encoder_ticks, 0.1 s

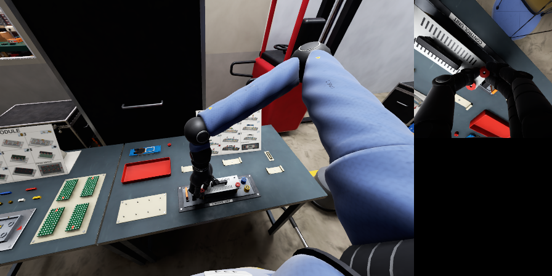R joints 98 26 -115 133 -69 -10 67, 498 -72 102, 0 0 -100, -60 80 0, 10, tips 0 -17 177, 15 15 177, -15 15 177. Torso joints 808. Base. Head -12 43. Camera 139 -22 779, 71 -14 -69, -20 -98 0
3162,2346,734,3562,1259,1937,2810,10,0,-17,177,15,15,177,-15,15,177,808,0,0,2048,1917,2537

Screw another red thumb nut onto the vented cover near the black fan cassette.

3156,2348,744,3565,1250,1939,3092,0,0,-2,170,15,8,175,-15,8,174,806,0,0,2048,1915,2537
